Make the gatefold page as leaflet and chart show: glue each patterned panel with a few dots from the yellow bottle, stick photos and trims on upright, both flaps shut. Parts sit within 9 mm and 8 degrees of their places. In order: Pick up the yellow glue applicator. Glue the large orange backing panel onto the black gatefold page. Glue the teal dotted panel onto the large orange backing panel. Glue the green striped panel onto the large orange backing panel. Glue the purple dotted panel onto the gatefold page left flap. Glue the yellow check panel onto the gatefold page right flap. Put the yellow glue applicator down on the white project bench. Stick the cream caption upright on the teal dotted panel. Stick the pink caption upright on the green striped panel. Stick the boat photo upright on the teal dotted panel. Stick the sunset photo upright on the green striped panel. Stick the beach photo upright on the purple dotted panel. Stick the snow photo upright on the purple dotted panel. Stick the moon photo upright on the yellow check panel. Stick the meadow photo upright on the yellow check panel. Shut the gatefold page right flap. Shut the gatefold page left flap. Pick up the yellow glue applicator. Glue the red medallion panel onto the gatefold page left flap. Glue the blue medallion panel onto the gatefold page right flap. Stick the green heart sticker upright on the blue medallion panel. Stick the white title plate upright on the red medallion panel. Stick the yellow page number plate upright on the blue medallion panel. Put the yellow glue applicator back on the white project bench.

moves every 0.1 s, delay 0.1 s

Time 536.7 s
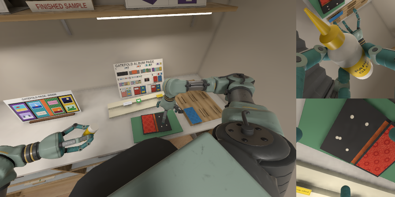C549 R541641341500600500402500480131t500426647i564536646m436537646e605570326 L437607289580534548452488587035t500534646i518489644m483487644e393622200 E471549

R573503515500497500500
R573504514500497500500
R572506514
R568509513500498500500
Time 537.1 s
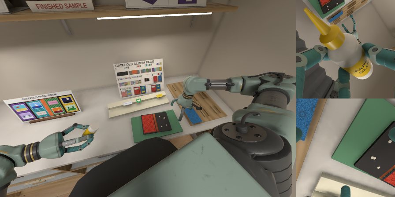C549 R567643347500600500403500477131t500426647i564536646m436537646e620559312 L437607289580534548452488587035t500534646i518489644m483487644e393622200 E471549

R561513511500498500500
R545517508
R529519505501499499500
R513514501
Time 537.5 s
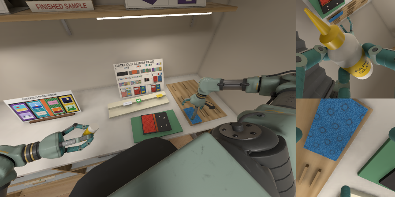C549 R582649350500600500403500475131t500426647i564536646m436537646e624554306 L437607289580534548452488587035t500534646i518489644m483487644e393622200 E471549

R504506500
hold
hold
hold
hold
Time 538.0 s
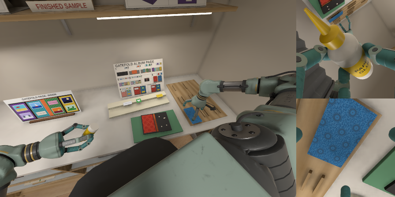C549 R583651350500600500403500475131t500426647i564536646m436537646e624554306 L437607289580534548452488587035t500534646i518489644m483487644e393622200 E471549

hold
R499498498
R498498498
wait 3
R500510498500499501500
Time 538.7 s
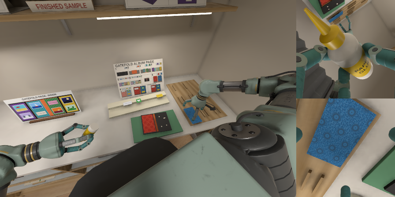C549 R583650350500600500403500475131t500426647i564536646m436537646e624554306 L437607289580534548452488587035t500534646i518489644m483487644e393622200 E471549

R500521498
R501528498500498500500
R500525499
R500519499500499500500
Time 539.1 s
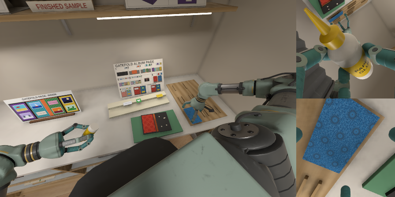C549 R583659350500600500404500473131t500426647i564536646m436537646e622558309 L437607289580534548452488587035t500534646i518489644m483487644e393622200 E471549

R500514498
R500512498
R500510498
R499507499
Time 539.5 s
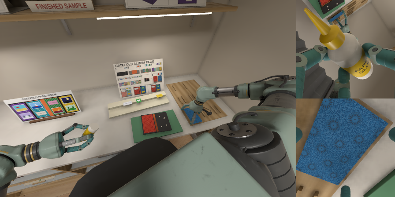C549 R583664350500600500404499473131t500426647i564536646m436537646e621561310 L437607289580534548452488587035t500534646i518489644m483487644e393622200 E471549

R500502499
hold
Rt500505500i496498500m505497500
Rt500513500i489494500m512494500
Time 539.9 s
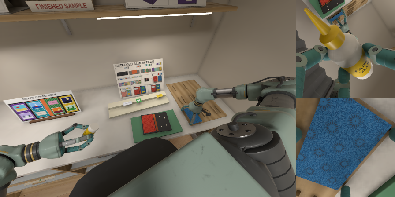C549 R583666350499600500404499473129t500427647i563536646m437536646e621562310 L437607289580534548452488587035t500534646i518489644m483487644e393622200 E471549

Ri489494500m511494500
Ri495497500m505497500
Rt500494500m502498501
Rt500495501i498498501m503497501
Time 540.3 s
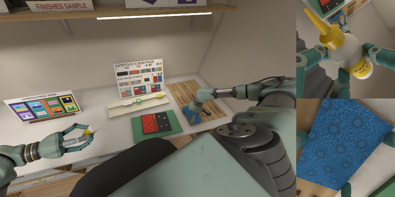C549 R583666350499600500404499473113t500433647i555532646m446532646e621562310 L437607289580534548452488587035t500534646i518489644m483487644e393622200 E471549

R500497499t500498501i496497501m505496501
R500492499t500503500i495497500m505497500
R499485499
R499475499t500504500i496498500m503498500
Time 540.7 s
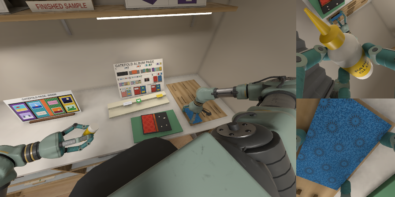C549 R583663350500600500404500473107t500432647i551530647m450529647e621561309 L437607289580534548452488587035t500534646i518489644m483487644e393622200 E471549

R499467499t500504500m503498500
R500463499i498498500
R500466498
R500477498
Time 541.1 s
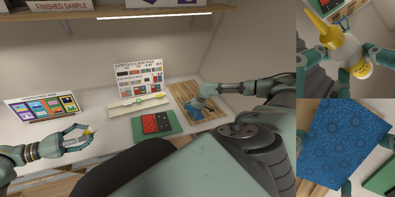C549 R583651350500600500404500473105t500433647i549530647m452529647e624554306 L437607289580534548452488587035t500534646i518489644m483487644e393622200 E471549

Rt500502500m501498500
Ri500499500m500499500
Ri501499500
hold
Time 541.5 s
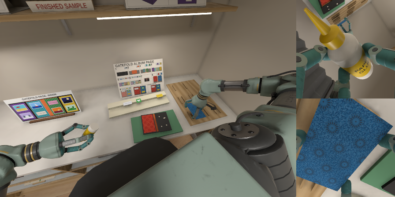C549 R583649350499600500404499473105t500433646i550530647m451529647e624553306 L437607289580534548452488587035t500534646i518489644m483487644e393622200 E471549

R498496498t500502500m499499500
R491487496
R479477494500501500500
R459477490500502500500
R441483486500503500500
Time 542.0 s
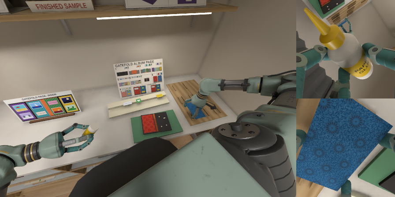C549 R579645349499600500403499474106t500433646i550530647m451530647e624553306 L437607289580534548452488587035t500534646i518489644m483487644e393622200 E471549

R429491483500504500500
R425496483500504500500e469535536
R425500482500504500500e460536540
R426503482500504500500e454535541
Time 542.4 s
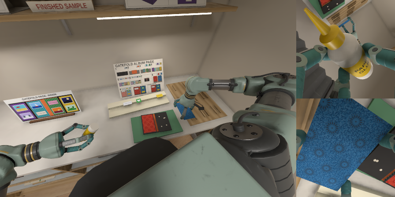C549 R554642343500600500402500478106t500433646i550530647m451530647e614565318 L437607289580534548452488587035t500534646i518489644m483487644e393622200 E471549

R430507482500504501500
R437512484500503501500
R454518488
R472521492
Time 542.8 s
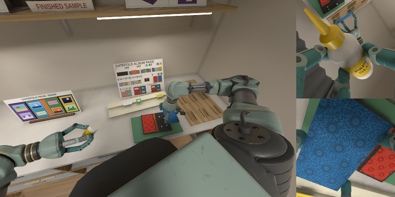C549 R529645338499600500402499482106t500433646i550530647m451530647e597577330 L437607289580534548452488587035t500534646i518489644m483487644e393622200 E471549

R488516495500501500500
hold
R500500499
hold
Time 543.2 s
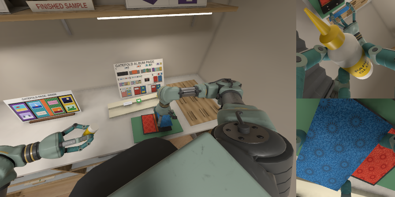C549 R524651336499600500401499483106t500433646i550530647m451530647e594581331 L437607289580534549452488587035t500534646i518489644m483487644e393622200 E471549

hold
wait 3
R501499500
hold
hold
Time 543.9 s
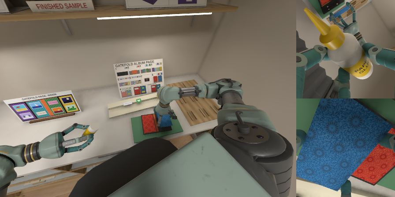C549 R524651337499600500401499483106t500433646i550530647m451530647e594580331 L437607289580534548452488587035t500534646i518489644m483487644e393622200 E471549

hold
R500510499
R500520498
R500524498
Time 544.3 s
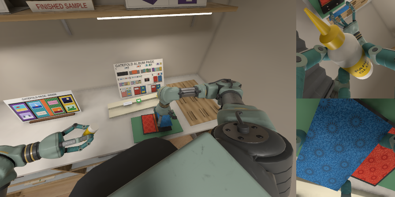C549 R524654337499600500401499483106t500433646i550530647m451530647e593582330 L437607289580534548452488587035t500534646i518489644m483487644e393622200 E471549

R501520499
R501515499
R500512499
R500507499
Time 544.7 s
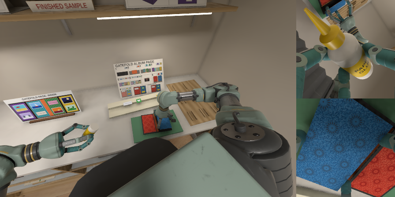C549 R524661336499600500401499483106t500433646i550530647m451530647e593586329 L437607289580534548452488587035t500534646i518489644m483487644e393622200 E471549

R500503499i501499500
Rt500500501i503501500m497501500
Rt500499500i507503500m492503500
Rt500497500i509505500m490505500
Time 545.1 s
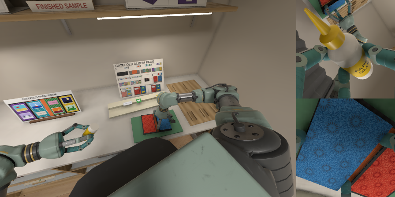C549 R524662337499600500401499483110t500432647i553531647m448531647e593586329 L437607289580534548452488587035t500534646i518489644m483487644e393622200 E471549

Rt500498500i508504500m491504500
Rm495503500
hold
hold
hold
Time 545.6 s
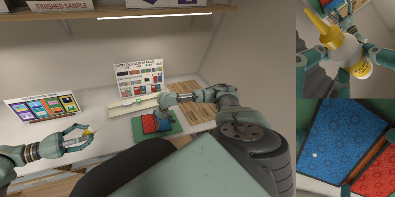C549 R524662336499600500401499483124t500430647i560535647m440535647e593586329 L437607289580534548452488587035t500534646i518489644m483487644e393622200 E471549

hold
R500497499
R500492499
R500486499
R500478499
R500472499
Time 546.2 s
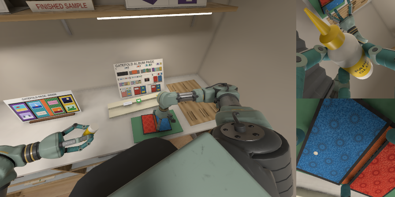C549 R524659336499600500401499483124t500430647i560535647m440535647e593584330 L437607289580534548452488587035t500534646i518489644m483487644e393622200 E471549

R500468499
R501468499
R501477499
hold
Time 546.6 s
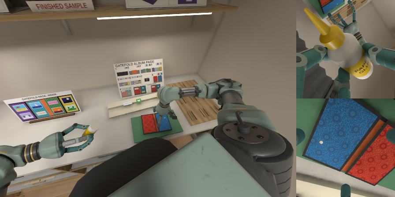C549 R524648336499600500401499483124t500430647i560535647m440535647e594579331 L437607289580534548452488587035t500534646i518489644m483487644e393622200 E471549

hold
hold
R499494500t500506500i497498500m503498500
R498490501t500513500i490494500m510494500
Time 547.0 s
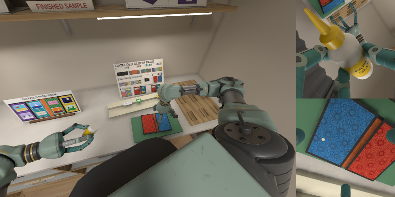C549 R524647336499600500401499483122t500431647i560535647m440535647e594578331 L437607289580534548452488587035t500534646i518489644m483487644e393622200 E471549

R497486503500500501500i490494500
R495486506499500502500t500508500i490494500m510494500
R491486512499499504500t500504500i490494500m510494500
R488489517498498506500t500503500i490494500m510494500
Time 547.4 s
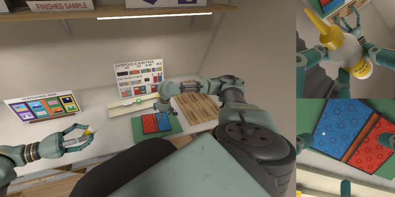C549 R522642340496600499402496482093t500444647i546527647m454527647e594576333 L437607289580534548452488587035t500534646i518489644m483487644e393622200 E471549

R486492521498498508500t500505500i490494500m510494500
R485495523498498509500t500507500i490494500m510494500
R484497523498498509500t500508500i490494500m510494500
R483498523498498509500t500509500i489494500m511494500
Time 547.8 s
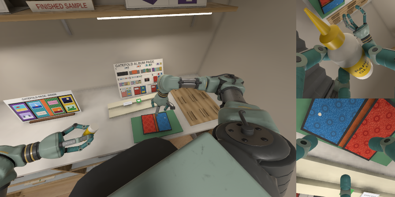C549 R516640347487599496403486480072t500451647i536521647m464521647e592576333 L437607289580534548452488587035t500534646i518489644m483487644e393622200 E471549

R483499523498497510500t500512500i489494500m511494500
R483499524498497510500t500512500i489494500m511494500
R483500524498498509500t500512500i495497500m505497500
R483500524498498509500t500512500i496497500m505497500
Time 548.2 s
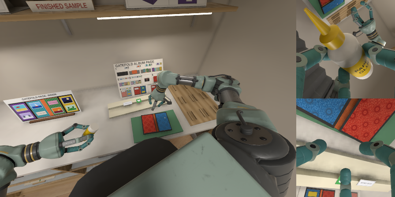C549 R509640357474596491406473478044t500466647i524514647m475514647e589579334 L437607289580534549452488587035t500534646i518489644m483487644e393622200 E471549

R484501524498498509500t500503499i495497498m505497498
R484502524498498509500t500509497i485491494m515491494
R484502524499498509500t500502499i498499499m502499499
R483503523499498509500t500509498i492496497m508495497
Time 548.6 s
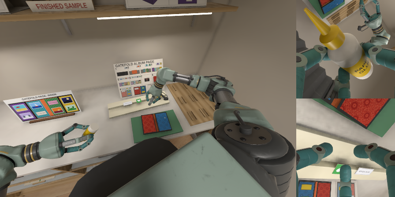C549 R503641367464592488411462476026t500474645i516509644m484509644e584582335 L437607289580534549452488587035t500534646i518489644m483487644e393622200 E471549

R483503523499498509500t500499502i507504503m493504503
R484504522499498509500t500500501i500500501m500500501
R485505521499498508500t500498502i507504503m493504503
R487506519499499507500
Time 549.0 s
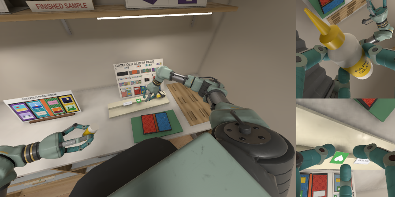C549 R497643374455588485416453474029t500474646i518511646m482510646e577586337 L438607289580534549452488587035t500534646i518489644m483487644e393622200 E471549

R488507516499499506500
R490509513500499505500
R493510509
R496511506
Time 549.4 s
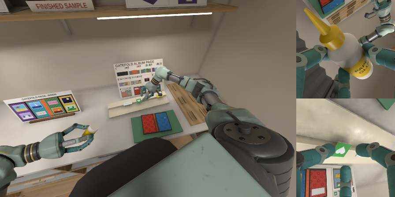C549 R493647380450585484419447474035t500474647i522513647m478512647e571589338 L438607289580534548452488587035t500534646i518489644m483487644e393622199 E471549

R498510503
R499508501
hold
R500501499
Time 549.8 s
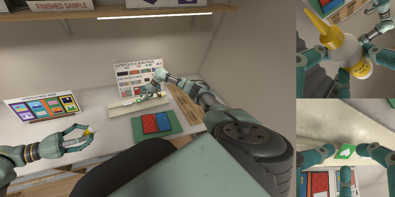C549 R492650381450585484419447474035t500474647i522513647m478512647e569591337 L438607289580534548452488587035t500534646i518489644m483487644e393622199 E471549

R500499499
hold
hold
R492505496
R485512494499500500500
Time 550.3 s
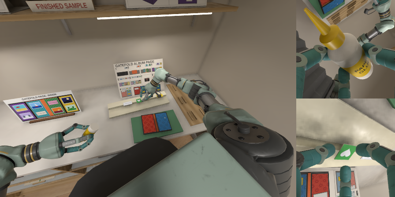C549 R492651381450585484419447474035t500474647i522513647m478512647e568591337 L438607289580534548452488587035t500534646i518489644m483487644e393622199 E471549

R481515493
R484513494
R487509495
R490507495t500501500i499500500m501500500
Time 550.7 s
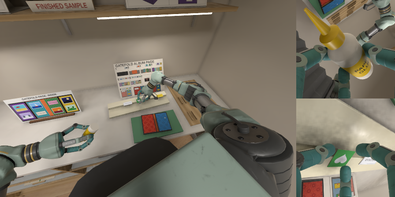C549 R485656379450585483419447474035t500474647i522513647m478512647e562594337 L438607289581534548452488587035t500534646i518489644m483487644e394622199 E471549

Rt500504499i495497498m505497498
Rt500504500i497498500m503498500
R502498499t500502499i497498499m503498499
R502497500t500504499i496497499m505497499
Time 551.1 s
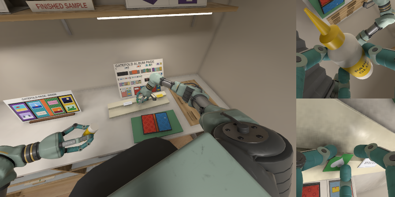C549 R484657378450585483419447474028t500478646i519511646m481511646e561595337 L438607289580534549452488587035t500534646i518489644m483487644e393622199 E471549

R503496500t500502500i499499500m501500500
R502496500t500503499i497498499m503498499
R502496500t500501501i499500501m501500501
Rt500503501i498499501m502499501
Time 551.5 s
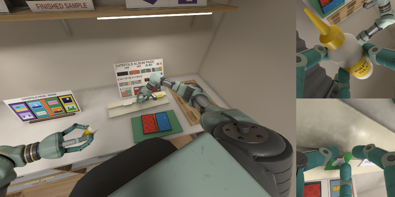C549 R485657379450585483419447474022t500480646i516509645m484509646e562594337 L438607289581534548452488587035t500534646i518489644m483487644e393622199 E471549

R502497500t500503501i498499501m502499501
R502498500t500505500i497498500m504498500
R503499500t500505500i496498500m504497500
R503500500t500505500i496498500m504497500
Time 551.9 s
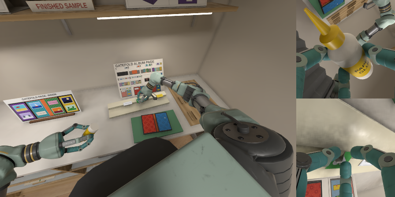C549 R485656379450585483419447474013t500486647i513507646m488507647e562594337 L438607289580534548452488587035t500534646i518489644m483487644e393622199 E471549

R503500500t500505500i496498500m504498500
R503500500t500506500i496498500m501500500
Rt500506499i496498500m500500499
Rt500507499i496497500
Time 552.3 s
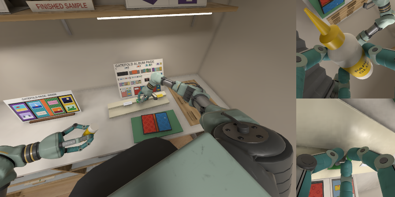C549 R486657379450585483419447474008t500490647i509506647m488509648e562594337 L438607289580534548452488587035t500534646i518489644m483487644e393622200 E471549

Rt500506499i496497500m500498499
R500497499i496497500
R499492499t500503498i497498498m504496498
R499485499t500506496i493496495m509494496
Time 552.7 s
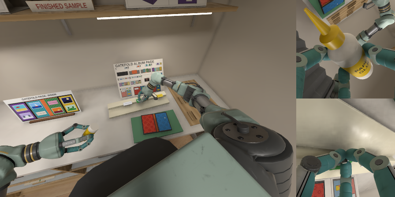C549 R486656379450585483419447474004t500493648i506504647m487507647e562594337 L437607289580534548452488587035t500534646i518489644m483487644e393622200 E471549

R500475499t500504497i496497496m506497497
R502466500t500507497i495497497m506497497
R502458500501501501500i496497498m505497498
R502464498i497497498m503497498
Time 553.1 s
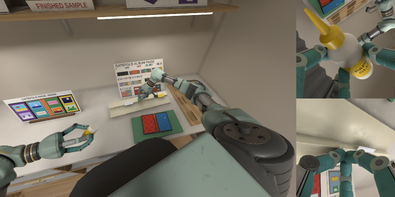C549 R486645379449585484419447474000t500493647i504504645m493505645e565590339 L438607289581534548452488587035t500534646i518489644m483487644e393622199 E471549

R501476499t500505497i497497498m501498499
R500488499
Rm501497499 L500499500
Rt500504498
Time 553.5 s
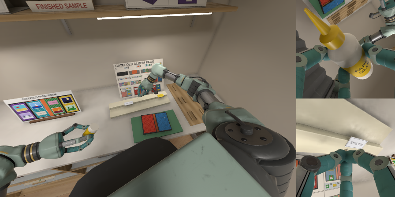C549 R486641380449585484419447475000t500493647i504503645m493506645e567587340 L438607289581534548452488587035t500534646i518489644m483487644e393622200 E471549

Ri497499498
hold
hold
hold
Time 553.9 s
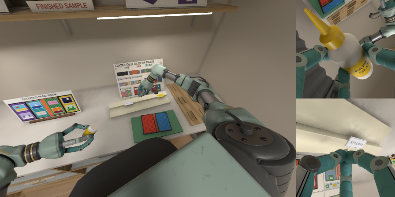C549 R486641379449585484419447475000t500493647i504503645m492505645e567587340 L438607289580534549452488587035t500534646i518489644m483487644e393622200 E471549

R500499498
hold
hold
Ri497500499m502497499
hold
